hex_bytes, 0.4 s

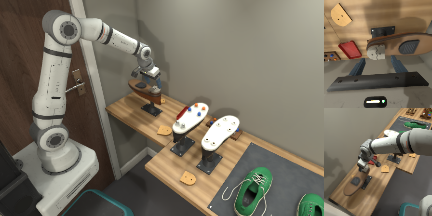R -51 569 980, 22 94 26, -76 -1 65, 76. Camera 778, -1 60 80, 100 1 0

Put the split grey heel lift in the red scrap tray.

80B7C57FF8008008004F1
